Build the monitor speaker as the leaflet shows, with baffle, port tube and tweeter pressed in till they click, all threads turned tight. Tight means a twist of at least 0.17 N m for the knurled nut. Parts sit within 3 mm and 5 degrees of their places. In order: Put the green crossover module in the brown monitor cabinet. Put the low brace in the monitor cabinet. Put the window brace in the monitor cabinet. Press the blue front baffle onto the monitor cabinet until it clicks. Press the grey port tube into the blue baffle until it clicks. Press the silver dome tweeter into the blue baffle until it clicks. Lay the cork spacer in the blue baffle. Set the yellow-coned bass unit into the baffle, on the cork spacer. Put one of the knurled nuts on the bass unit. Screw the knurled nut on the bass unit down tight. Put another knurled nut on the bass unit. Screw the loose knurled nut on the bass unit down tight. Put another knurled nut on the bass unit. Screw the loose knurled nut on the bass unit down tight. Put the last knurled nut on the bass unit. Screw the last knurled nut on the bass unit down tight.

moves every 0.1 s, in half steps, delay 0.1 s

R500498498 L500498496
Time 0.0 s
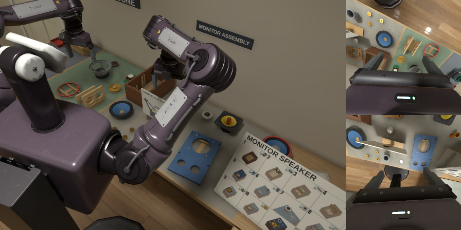C545 R499661439500600500595500469110e522584366 L398663496500600500405500532110e357590432

R500494498 L500494496
R500484496e498486506 L500484498e508488504
R500470496e498470506 L500470498e506472506
R500456496e498460506 L500456496e508462504
R500448496e494458504 L498448494e512458501
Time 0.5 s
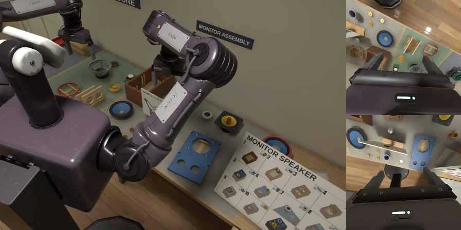C545 R499656439500600500595500469110e522580366 L398658496500600500405500532110e357587432

R498452498e494458506 L498452496e510460504
R498456498e496460508 L500458498e510462506
R500460498e498460508 L500460498e508462506
R500460498e496460506 L500458498e508462504
R500462496e498462506 L500460496e508464504
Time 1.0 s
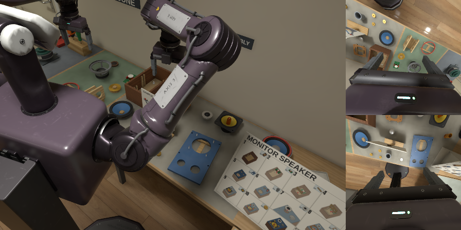C545 R499644439500600500595500468110e522568366 L398646496500600500405500532110e357575431

R500460496e498462506 L500460496e508464504
R500460496e498462506 L500460496e506464506
R500460498e498462508 L500460496e506464506
R500468498e500464508 L500468496e504466506
R500482498e500474508 L500482498e504476508
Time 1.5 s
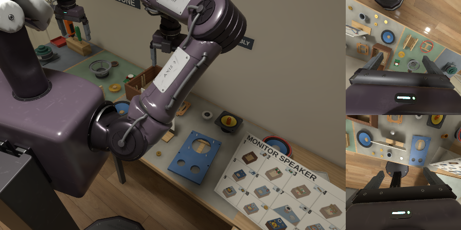C545 R499633439500600500595500469110e522557366 L398635496500600500405500532110e357564431

hold
hold
hold
R500496496
hold
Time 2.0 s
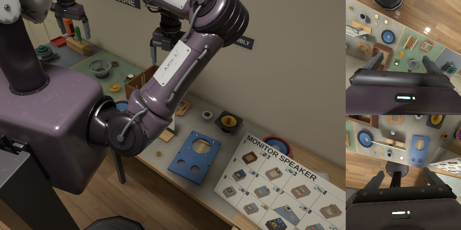C545 R499632439500600500595500469110e522554366 L398634496500600500405500532110e357561432

B501500498
B502502491
B505505479
B509507467
B512509457
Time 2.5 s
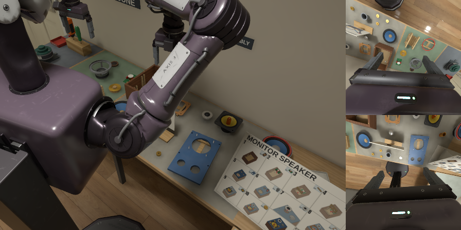C545 R502631437500600500593500464110e522554365 L404633498500600500407500536110e359561435

B514510449
B516512441
B518513434
B520514428
B521515425
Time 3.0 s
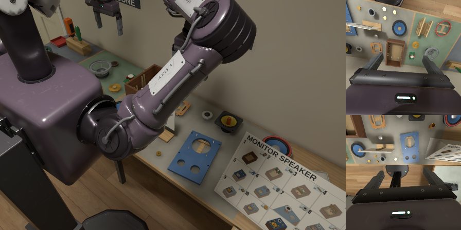C545 R519632427500600499583500445110e522554353 L436634509500600500417500556110e377561455

B521515424
B521515424
L498498496 B520514426
B519514429
B518513435
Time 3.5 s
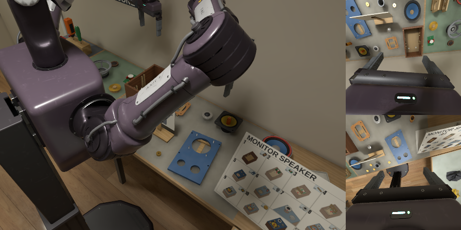C545 R536632409500600499564500423110e518554336 L480634511500600500436500577110e408561477

B516512442
B513510450
B511508459
B508506470
B505504481
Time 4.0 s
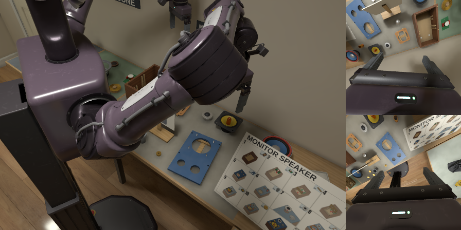C545 R544632394500600500547500412110e511554325 L510633505500600500453500588110e434561486

B502502492
hold
hold
hold
hold
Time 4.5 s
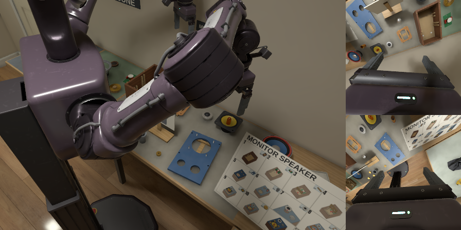C545 R544631392500600500545500411110e510554324 L513633504500600500455500589110e438561487

hold
R493518486 L484514509500506500460
R485538471 L467530523500512500460
R476558455 L448546538500516500460
R472576445 L434558549500522500500
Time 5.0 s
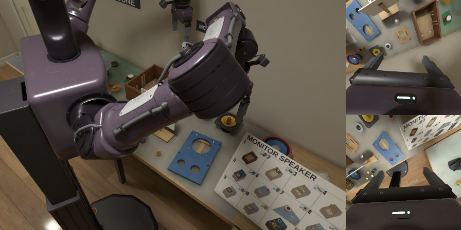C545 R543637388500600500545500411110e511556320 L509638508500600500460500592106e436562490

R469590437e516542445 L426568557500526498460
R469594433e519558441 L425574559500526500474
R469596431e521568439 L423576561502528500500
R471596431e517574441 L425574561502528500500
R469596431e512582443 L425574559500526500500
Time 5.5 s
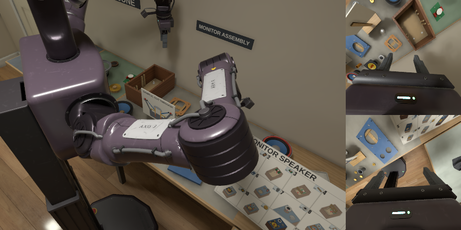C545 R535663370500600500545500411110e516570303 L489658524500600500485500599058e420571501

R467596431e503588442 L423576561500526500500
R467596431e493594440 L421576562502528500500
R469594433e481594443 L423574561502528500500e459568522
R471588435e472586447 L425574561500528500500e465572518
R475578443e466570455 L425574559500528500500e468566511
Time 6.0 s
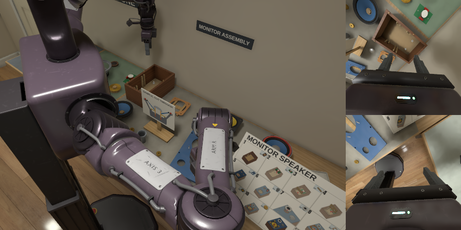C545 R526690352499600500545500411110e514596285 L468680542500600500511500599058e405589509

R482558457e471548469 L423574561502528500500e474558507
R487538471e479526481 L425574561502528500500e482554505
R493520484 L425576561502528500500e492540502
L425578559502528500500e504538504
L434584553502524500500e516536505
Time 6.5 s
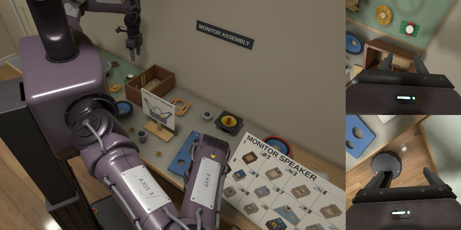C545 R522702344500600500545500411110e506608277 L447701560500600500537500593058e398605511

L444594545500520500500e534542504
L465596528500514500500
L481594513502508500500
L492574502
R498500496 L498550496
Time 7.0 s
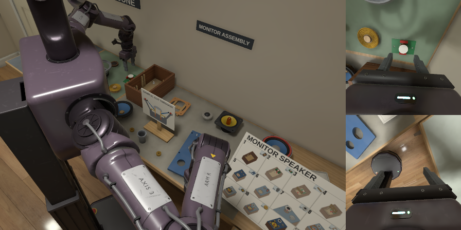C545 R523702344500600500545500411110e507608277 L436727569500600500550501587058e406617512

L502524496
hold
hold
hold
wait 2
L498494494
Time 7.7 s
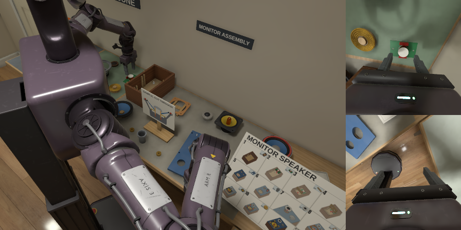C545 R522702344500600500545500411110e506608277 L436732569500600500549500587058e409621512

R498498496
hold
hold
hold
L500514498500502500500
